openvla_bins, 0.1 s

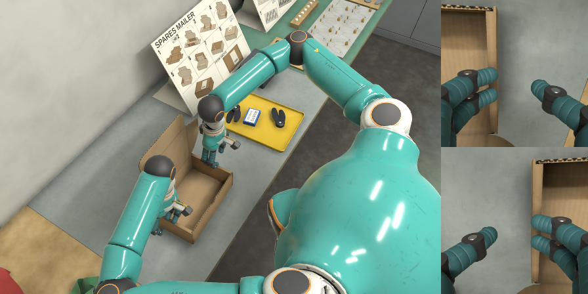R -11 27 1227, 6 53 84, -49 75 -44, 33, tips 0 -26 145, 12 24 146, -12 24 146. L -149 211 1087, -4 67 74, -50 63 -59, 33, tips 0 25 145, 12 -24 146, -12 -24 146. Base. Camera 1881, -1 -61 -79

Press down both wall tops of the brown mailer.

128 130 130 128 128 128 67 128 128 128 128 128 128 128 128 128 128 130 130 128 128 128 66 128 128 128 128 128 128 128 128 128 128 128 128
